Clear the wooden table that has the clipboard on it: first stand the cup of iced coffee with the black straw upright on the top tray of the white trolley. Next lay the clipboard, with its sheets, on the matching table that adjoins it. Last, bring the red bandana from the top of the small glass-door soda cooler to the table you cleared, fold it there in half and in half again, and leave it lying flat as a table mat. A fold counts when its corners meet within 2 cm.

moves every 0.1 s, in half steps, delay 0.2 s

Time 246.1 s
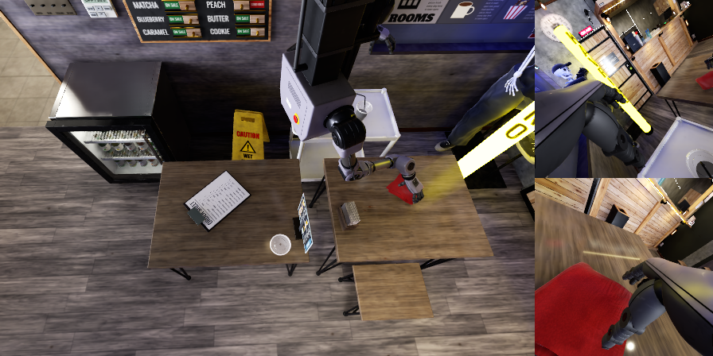C564 R707852401503600498576496435096t515488623i526605625m505606625r484606622l461599605e605796400 L660760567534593485415537537094t515508624i525399625m505398626r484399622l461402605e562770561

R435484482502492504500
R435484485502492504500
R447486486
R459490489502496501500
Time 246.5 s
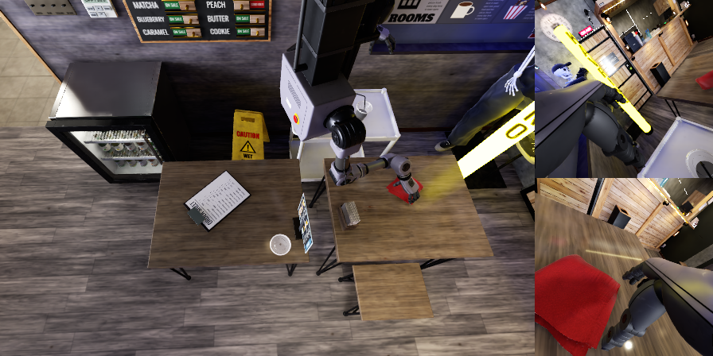C564 R694847398501600499579499439096t515488623i526605625m505606625r484606622l461599605e593799395 L660760567534593485415537537094t515508624i525399625m505398626r484399622l461402605e562770561

R479494495
hold
hold
hold
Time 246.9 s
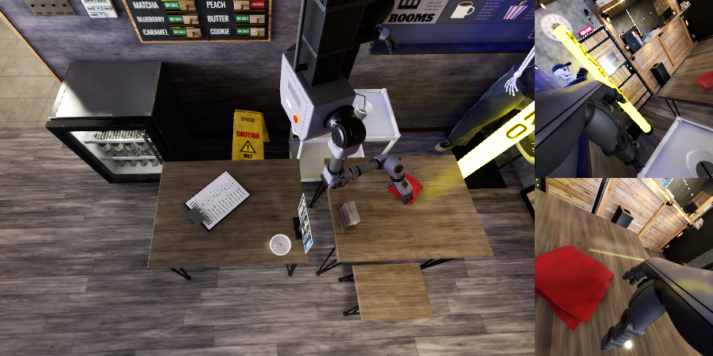C564 R687845396501600500580499441096t515488623i526605625m505606625r484606622l461599605e587799392 L660760567534593485415537537094t515508624i525399625m505398626r484399622l461402605e562770561

hold
hold
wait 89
R498504503499504502500t500507501i500499500m500498500r500498500l500498501
R498506506499508502500t500511502i500495501m500495500r500495500l501496502
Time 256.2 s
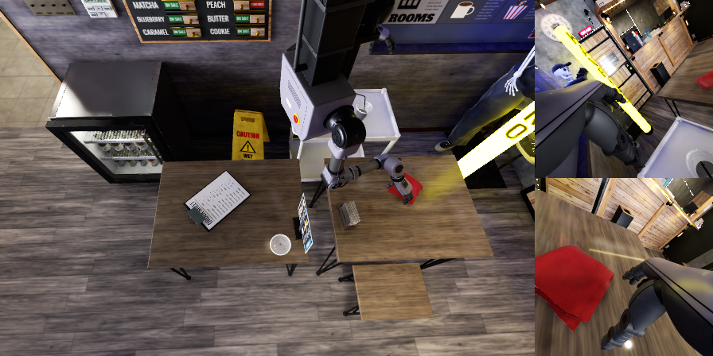C564 R687845396500600500580500440096t515488623i526605625m505606625r484606622l461601604e587799393 L660760567534593485415537537094t515508624i525399625m505398626r484399622l461402605e562770561

R498508513497512501500t500512501i499493501m500492500r501492500l501494503
R499510516497514501500t500511500i499491500m500490500r501491500l502493503
R498512518496516502500t500511500i499490500m500489500r501490500l502492503
R497512515496518502500t500511500i499490500m500489500r501490500l502491502
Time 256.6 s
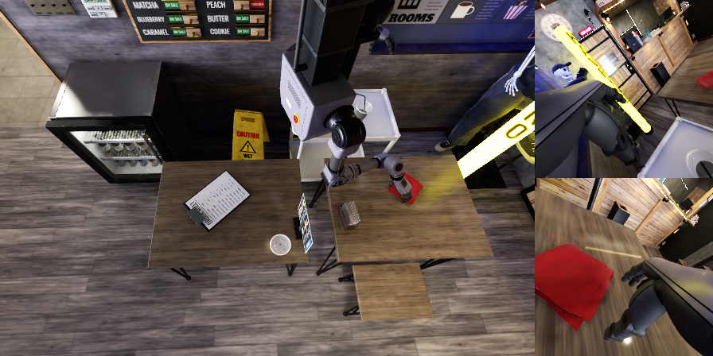C564 R687846398500600498576499435081t515501624i525597626m505598625r485598622l462594607e588799397 L660760567534593485415537537094t515508624i525399625m505398626r484399622l461402605e562770561

R499512516497518501500t500511500i499490500m500490500r501489500l502490501
R499512516497518501500t500511500i499490500m500490500r501489500l502491500
R496512517496516502500t500511500i499490500m500489500r501489500l502491500
R498512518496516502500i499489500m500489500r501490500l502491500
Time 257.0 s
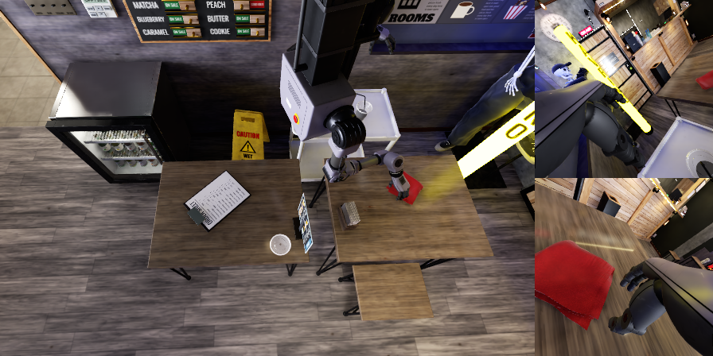C564 R686849401498600496567498425054t515515624i524583625m505584625r486584622l465580610e591799403 L660760567534593485415537537094t515508624i525399625m505398626r484399622l461402605e562770561

R499512516497516501500t500502500i500495500m500493500r500495500l501496500
R499512516497518501500t500502500i500495500m500495500r500495500l501497500
R498514513496518502500t499500500i500498500m500499500r500496500
R498514513496516502500t500509498i499494499m500498499
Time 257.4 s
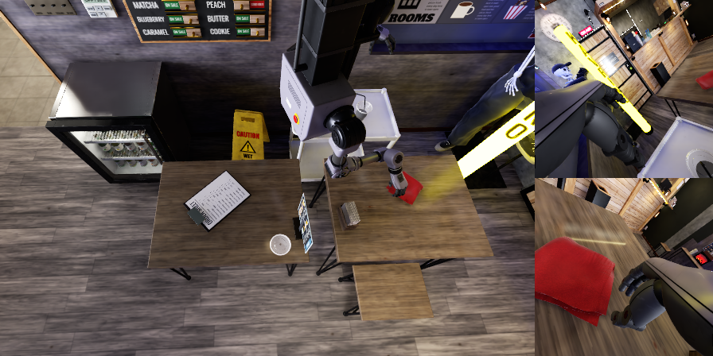C564 R686851405497600494557497418037t515521624i523574626m505573625r487575622l467573610e594798408 L660760567534593485415537537094t515508624i525399625m505398626r484399622l461402605e562770561

R498514511499510502500t500501500i500498500m500498500
R498516506t501506499i500496499m500498500
R499518502t500496501i500501501
R500516500i500501500
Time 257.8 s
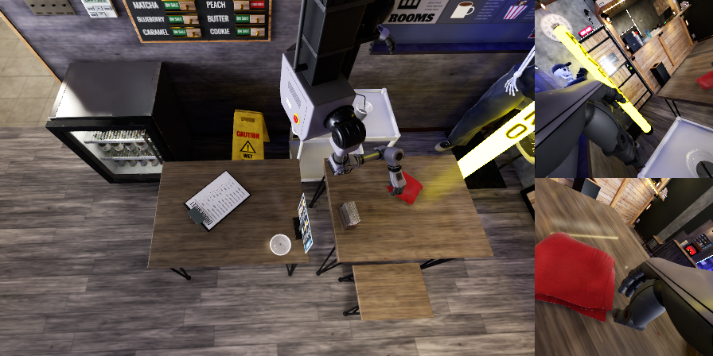C564 R685855407495600493551497414030t515526624i523570625m505571625r487572622l467572610e597797411 L660760567534593485415537537094t515508624i525399625m505398626r484399622l461402605e562770561

R500514500
R500512500t500499500
hold
hold
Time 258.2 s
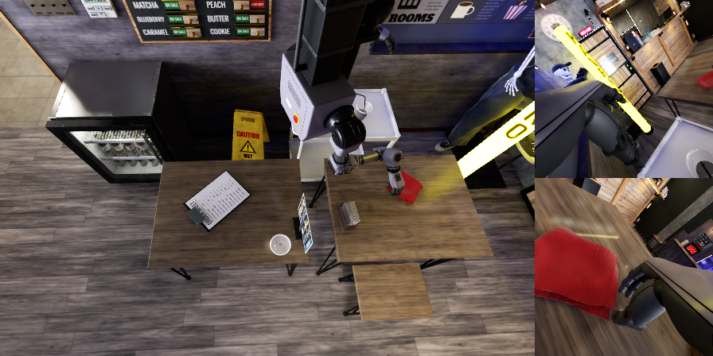C564 R686858407495600493551497414033t515523624i523571625m505571625r487572622l467572610e597797411 L660760567534593485415537537094t515508624i525399625m505398626r484399622l461402605e562770561

hold
R502508501499500497500
R501514503
R501516503
R501516503
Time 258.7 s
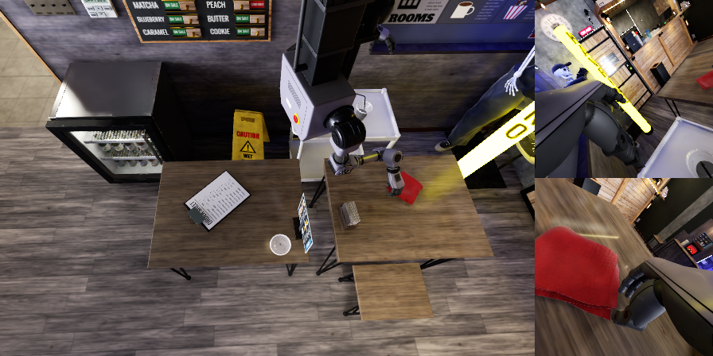C564 R686859407496600493551496414033t515523624i523571625m505571625r487572622l467572610e597797411 L660760567534593485415537537094t515508624i525399625m505398626r484399622l461402605e562770561

hold
R500504500
hold
hold
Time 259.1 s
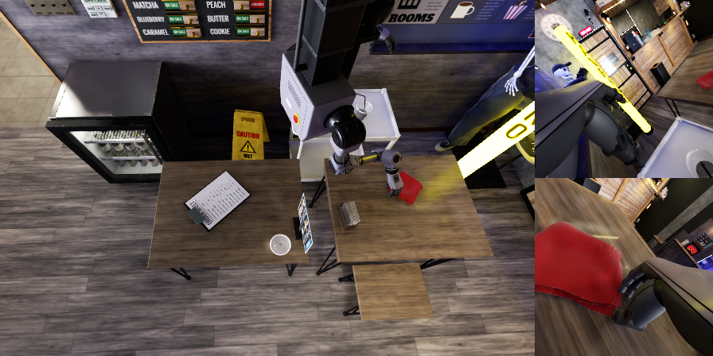C564 R686861407496600493551496414033t515523624i523571625m505571625r487572622l467572610e598797411 L660760567534593485415537537094t515508624i525399625m505398626r484399622l461402605e562770561

R500502500
R500506500
R500508500
R500508500
R500510500
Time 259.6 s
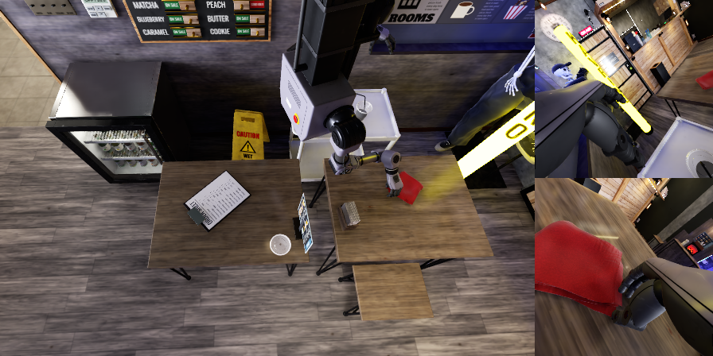C564 R686862407496600493551496414033t515523624i523571625m505571625r487572622l467572610e598797411 L660760567534593485415537537094t515508624i525399625m505398626r484399622l461402605e562770561

hold
hold
R496506499
hold
Rt503500501
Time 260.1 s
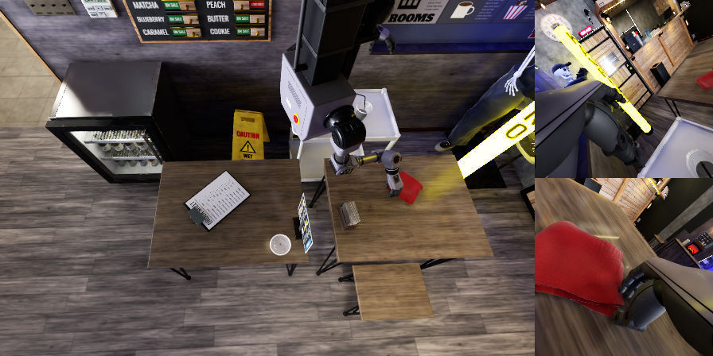C564 R686862407496600493551496414033t514523624i523571625m505571625r487572622l467572610e598797411 L660760567534593485415537537094t515508624i525399625m505398626r484399622l461402605e562770561

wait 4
Rt503500500
R498508499500502500500
hold
R497506501500500500500
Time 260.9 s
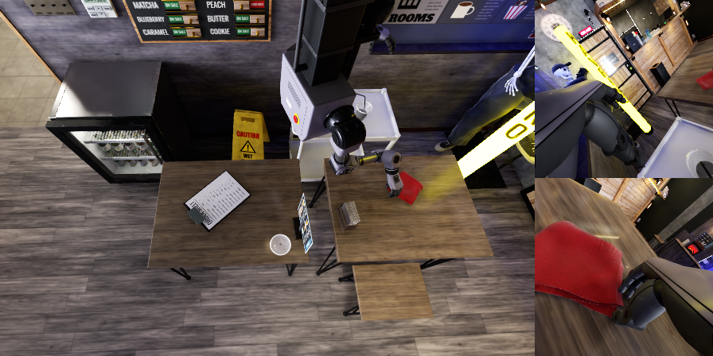C564 R686862407496600493551496414033t514523624i523571625m505571625r487572622l467572610e598797411 L660760567534593485415537537094t515508624i525399625m505398626r484399622l461402605e562770561

R497506501
Rt503501500
hold
hold
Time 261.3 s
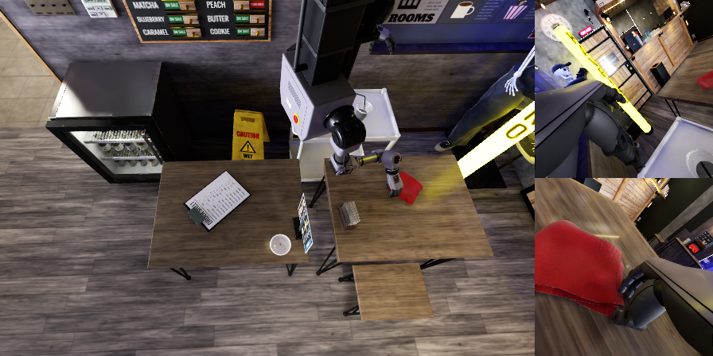C564 R686862407496600494551497414033t515523624i523571625m505571625r487572622l467572610e598797411 L660760567534593485415537537094t515508624i525399625m505398626r484399622l461402605e562770561

Ri500495501
hold
Ri499494500
hold
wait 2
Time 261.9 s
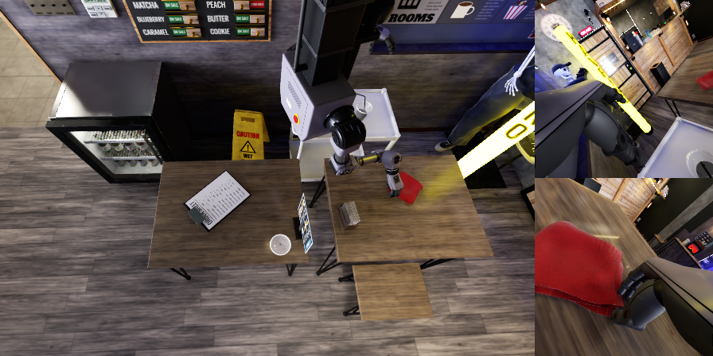C564 R686862407496600494551497414030t517523624i522565626m505571625r487572622l467572610e598797411 L660760567534593485415537537094t515508624i525399625m505398626r484399622l461402605e562770561

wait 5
R496508502498500499500
hold
hold
Rt502500501
hold
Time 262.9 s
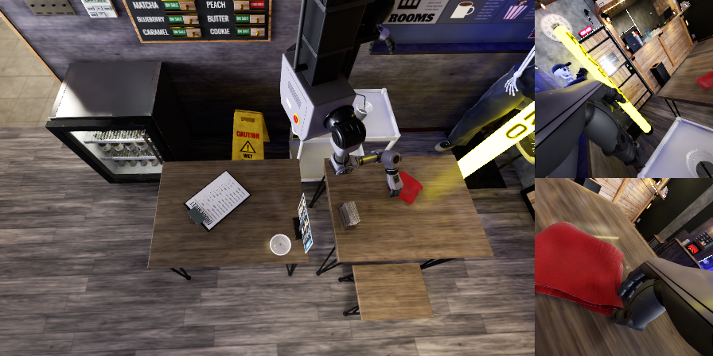C564 R686862407497600494551496414029t516524625i522565626m505571625r487572622l467572610e598797411 L660760567534593485415537537094t515508624i525399625m505398626r484399622l461402605e562770561

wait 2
Ri500495500
hold
Ri500495499
hold
Ri500498500
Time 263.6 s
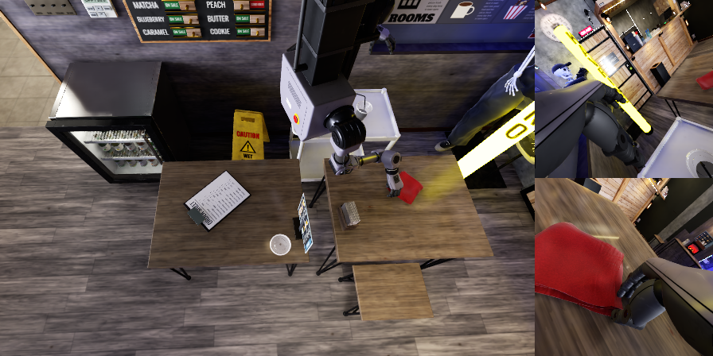C564 R686862407497600494551496414026t516524625i522560625m505571625r487572622l467572610e598797411 L660760567534593485415537537094t515508624i525399625m505398626r484399622l461402605e562770561

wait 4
R497504501
R497500501
R496486502
R494472501
R496468492500490500500
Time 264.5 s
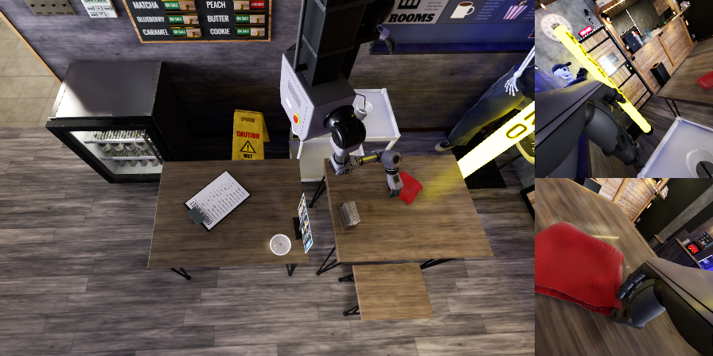C564 R686861407497600493551496414026t518524625i521559626m505571625r487572622l467572610e597797411 L660760567534593485415537537094t515508624i525399625m505398626r484399622l461402605e562770561

R496474481503480499500
R497482476503478499500
hold
R499498497500496500500
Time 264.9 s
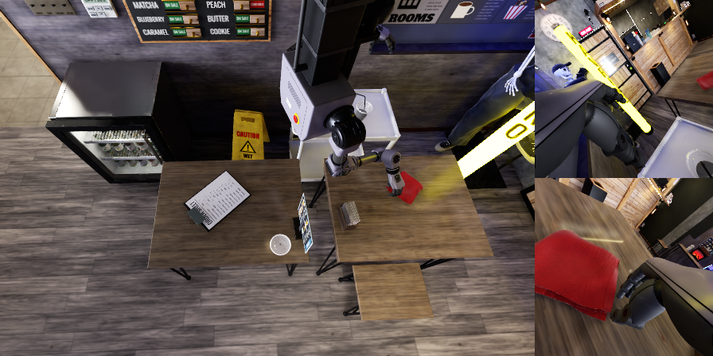C564 R685855404498600494559497420026t518524625i521558626m505571625r487572622l467572610e592798407 L660760567534593485415537537094t515508624i525399625m505398626r484399622l461402605e562770561

hold
hold
R503486495t497503499i500504500m500496500r500496500l501496500
R512472493500498500500t497500499i501512499m500500501r500499500l500499500 L500500500
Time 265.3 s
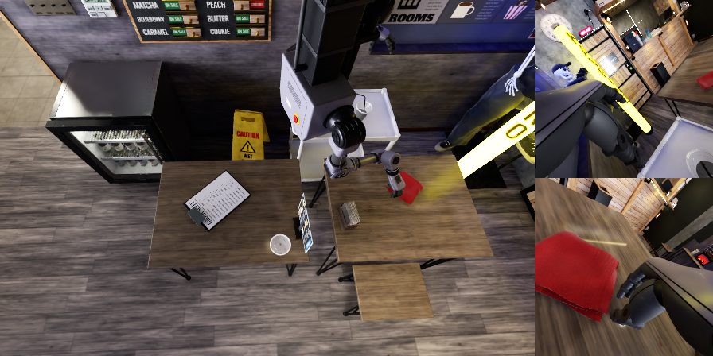C564 R685855404498600494561497421026t518524625i521558626m505571625r487572622l467572610e592798407 L660760567534593485415537537094t515508624i525399625m505398626r484399622l461402605e562770561

R524468497500490500500t498495500i501515500m500504501r500504500l499504500
R532476502502480501500t499491500i501514500m500509500r499508500l498509500
R536488507503470499500t500489500i501512500m500510499r499510500l498510500
R539496510503466499500t500489500i501511500m500511500r499511500l498508500
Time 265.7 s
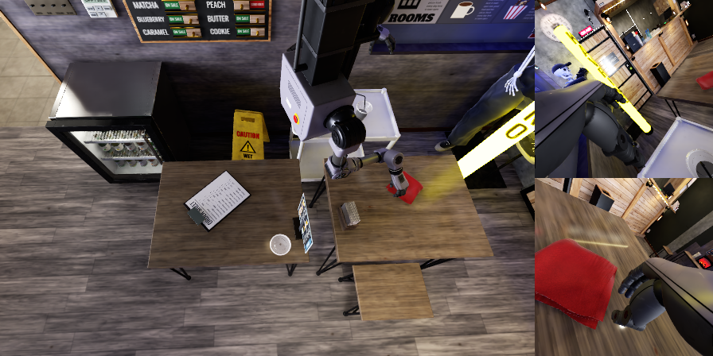C564 R689850404498600495566497425038t515520625i523573625m505574626r487574622l466575610e594798405 L660760567534593485415537537094t515508624i525399625m505398626r484399622l461402605e562770561

R543500512503462499500t500489500i501511500m500511500r499511500l498510500
R544502513503462499500t500490500i501510500m500510500r499510500
R542502514503462499500l499503500
R540502512503462499500l499503499
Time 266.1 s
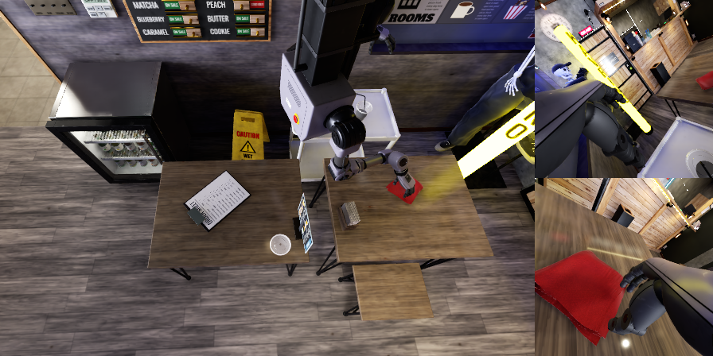C564 R698849406499600496583499445066t515507625i524588625m505588625r486588622l463588609e598798403 L660760567534593485415537537094t515508624i525399625m505398626r484399622l461402605e562770561

R542502514503462499500
R543502512503464499500
R543502515503464499500
R542502514503464499500
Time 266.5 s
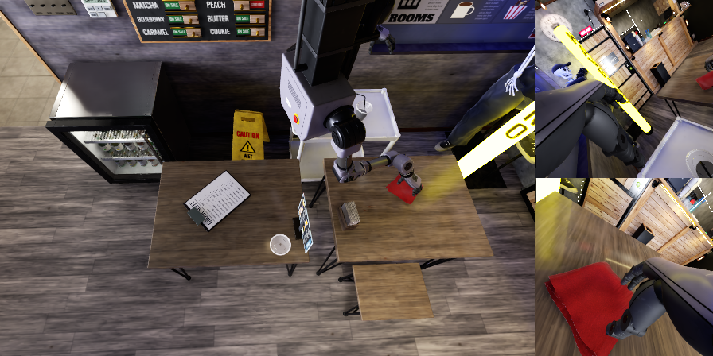C564 R706850409500600498595500469072t515503624i524590625m505590625r485591622l463588609e603797400 L660760567534593485415537537094t515508624i525399625m505398626r484399622l461402605e562770561

R540504512503462499500
R538506511503462499500
R532516510503470499500
R523526508502480501500
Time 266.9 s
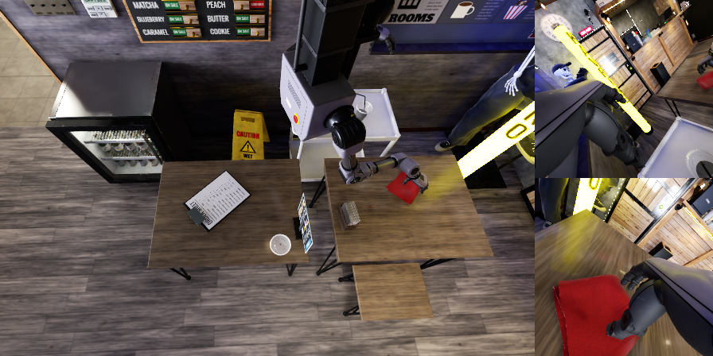C564 R715851411500600499600500495072t515503624i524590625m505590625r485591622l463588609e611795398 L660760567534593485415537537094t515508624i525399625m505398626r484399622l461402605e562770561

R514536505
R506540502500496500500
R500534500
R497522501
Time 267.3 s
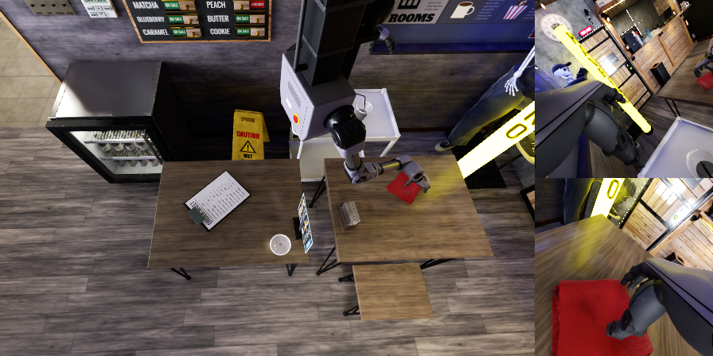C564 R718858412500600500600500505072t515503624i524590625m505590625r485591622l463588609e616793398 L660760567534593485415537537094t515508624i525399625m505398626r484399622l461402605e562770561

hold
R500504500
hold
hold
